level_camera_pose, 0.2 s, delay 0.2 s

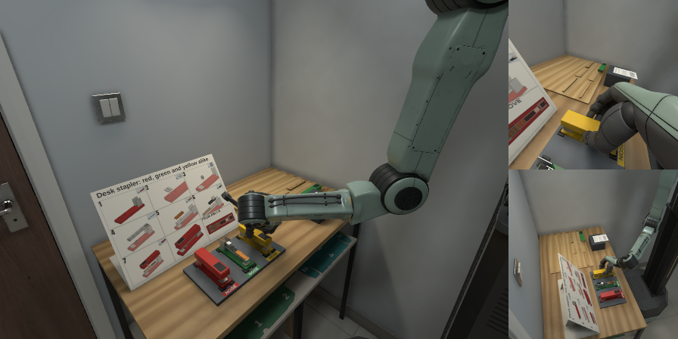R -9 537 695, -30 90 31, 69 -2 72, 25, tips 20 34 148, 30 78 150, 8 78 149, -13 52 68. Base. Camera 1383, -1 41 91, 100 2 0
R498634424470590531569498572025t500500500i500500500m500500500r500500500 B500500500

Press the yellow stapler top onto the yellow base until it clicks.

R498638424471591530569498572010t503536486i497481494m499483493
